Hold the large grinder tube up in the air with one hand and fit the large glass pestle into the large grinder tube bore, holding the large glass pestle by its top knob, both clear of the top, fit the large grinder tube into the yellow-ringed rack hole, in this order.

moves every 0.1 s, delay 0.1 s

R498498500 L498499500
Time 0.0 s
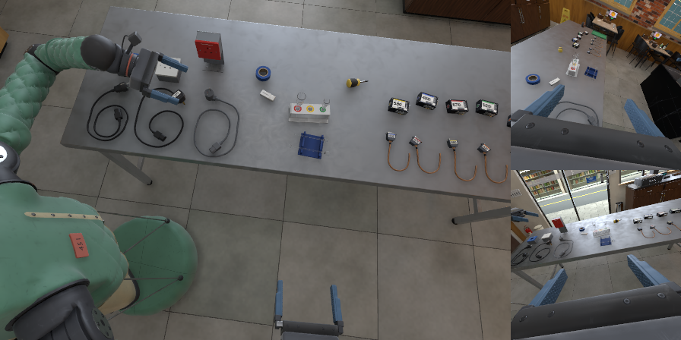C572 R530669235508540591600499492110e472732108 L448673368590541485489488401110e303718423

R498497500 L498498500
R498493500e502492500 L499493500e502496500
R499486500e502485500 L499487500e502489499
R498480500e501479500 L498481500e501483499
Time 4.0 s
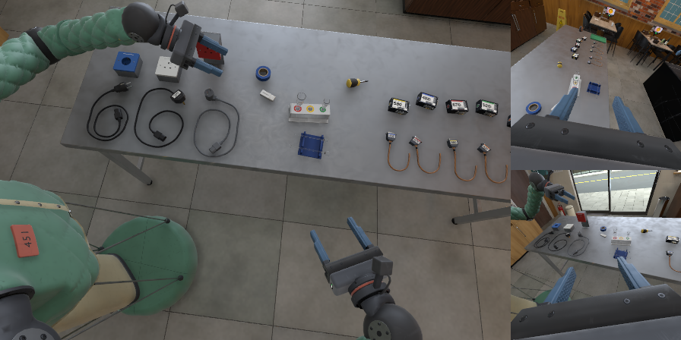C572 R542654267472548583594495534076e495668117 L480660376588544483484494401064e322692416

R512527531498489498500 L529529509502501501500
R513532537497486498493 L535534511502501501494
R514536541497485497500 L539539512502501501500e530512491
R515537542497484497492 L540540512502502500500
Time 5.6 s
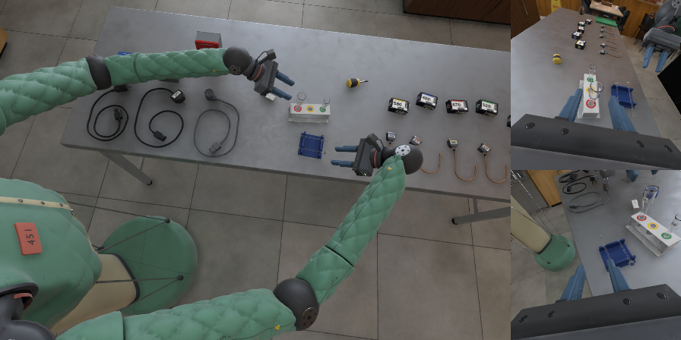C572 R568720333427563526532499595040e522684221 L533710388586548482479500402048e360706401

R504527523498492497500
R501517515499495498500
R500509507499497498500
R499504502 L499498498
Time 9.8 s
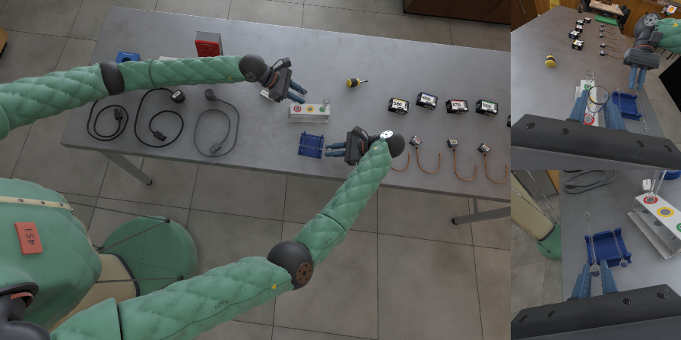C572 R566735343426566515519500598018e519680243 L545714385585549482479500402028e372707396

R498474499 L499482500
R498480499 L499486500
R498486499 L499490499
R499491500 L499493500
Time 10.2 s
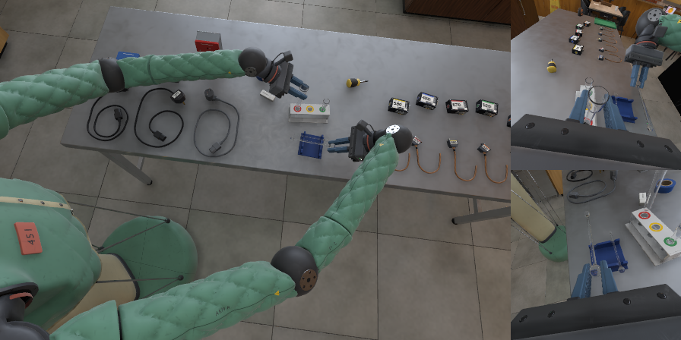C572 R566726343426566515519500598018e521678240 L545707385585549482479500402028e373704398

L499495500
hold
R498498499
hold
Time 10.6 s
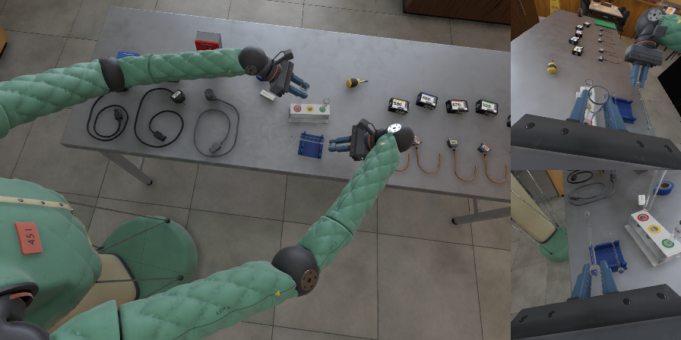C572 R566725343426566515519500598018e522677240 L545706385585549482479500402028e373704398

R498498499
hold
hold
L498498500
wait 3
R499493499497504501500 L501496499
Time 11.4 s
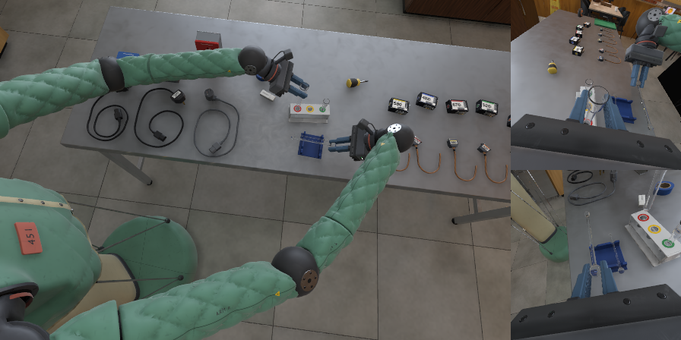C572 R566725343426566515519500598018e522677240 L545706385585549482479500402028e373704398

R500486499492509502500 L504494499
R502477499486515503500 L508492499
R503469499481521504500 L511490500
R504461499476526506500e509478502 L514487500
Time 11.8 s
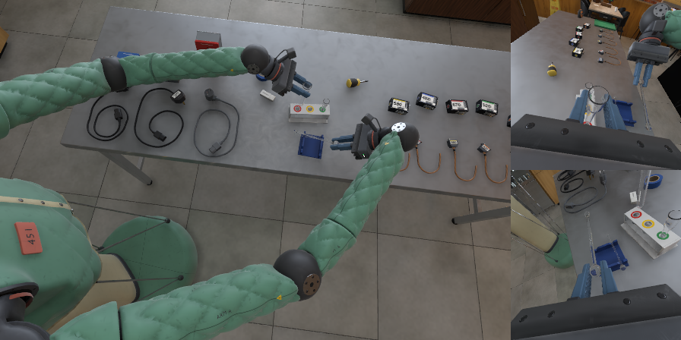C572 R567718343426565517535515592018e523676238 L548704385585549481479500402028e375703398

R505458498474529506500 L516486499
R506456498473530506500 L515487499500500499500
R506457498472530507500 L513489500
R505456499472530507500 L509491500
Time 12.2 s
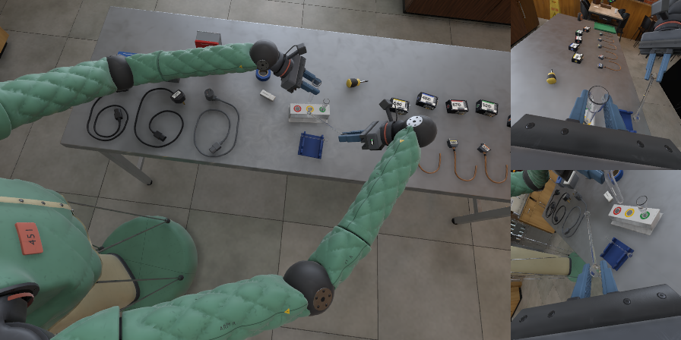C572 R570701342429567522565550558018e528669231 L555700385586548481479500402028e382700397

R505457499472530507500 L505493500
R504458501472531507500 L501496500
R502462505473530508500
R501465509474530509500
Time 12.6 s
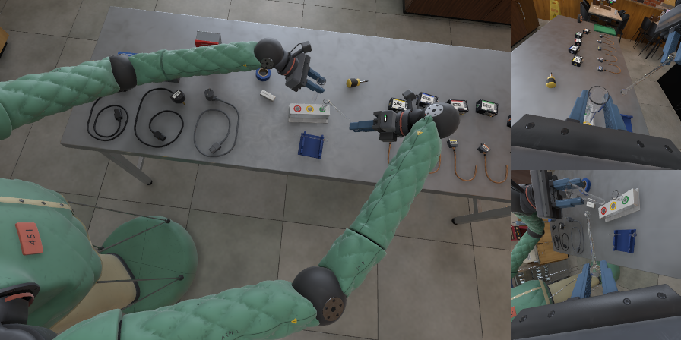C572 R573684342432569525572570501018e531660228 L557698385586548481479500402028e385698396

R500467513475531509500
R498470517475531509500 L499498500
R498471518476531510500
R497472519476531510500
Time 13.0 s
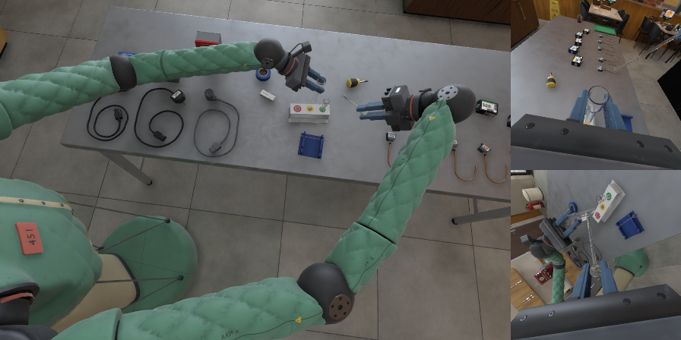C572 R574673347435570529553570451018e533652230 L557698385586548481479500402028e386698396

R497471519476532510500
R497471519475532510500
R498472518476531510500
R497473519476531510500
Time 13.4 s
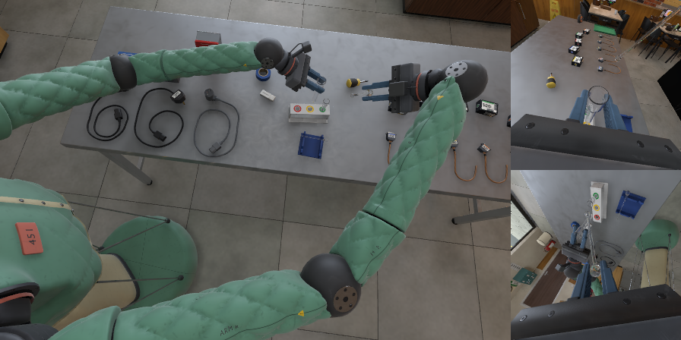C572 R573661355439572533511549414018e534644235 L557698385586548481479500402028e386698396

R495474520478529509500
R489478523481525508500
R483484525485520506500
R476491527490514505500
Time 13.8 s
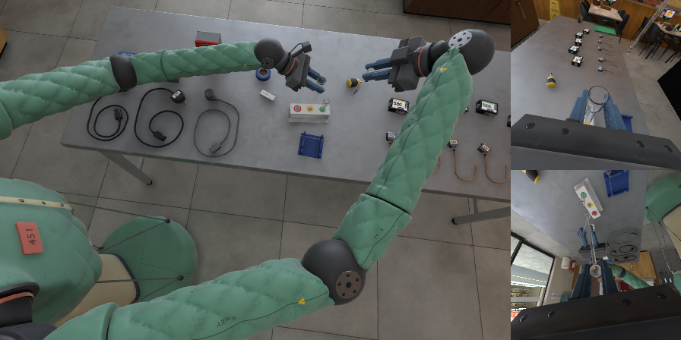C572 R571651366443575535464515408018e533636241 L557698385586548481479500402028e386698396

R471495530493509503500
R470497531496506502500
R469497530497505502500
R474499525497505502500
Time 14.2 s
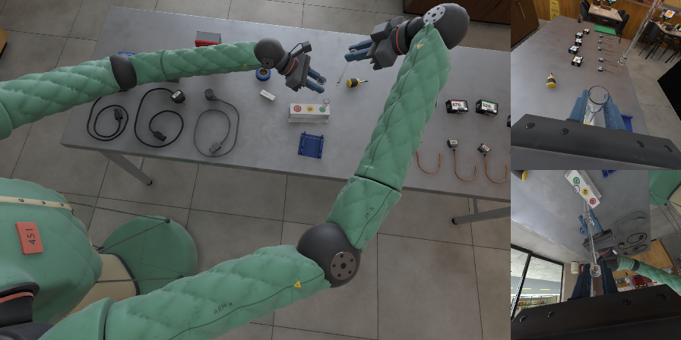C572 R559649379444575535452504413018e531634248 L557698385586548481479500402028e386698396

R479499519498504501500
R486498511499502501500
R492498506
R496498502500501500500
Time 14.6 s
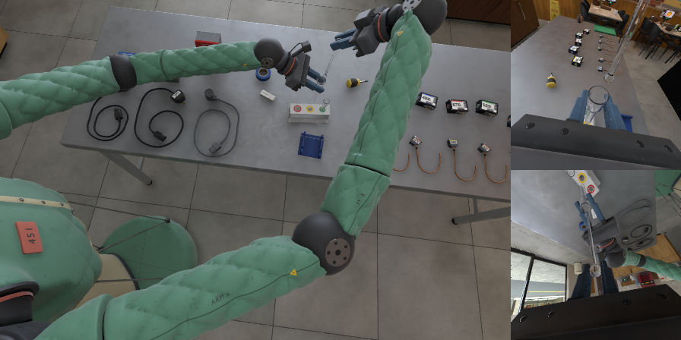C572 R552649386444575535447500415018e529634253 L557698385586548481479500402028e386698396

hold
R498498499
hold
hold
R499498500
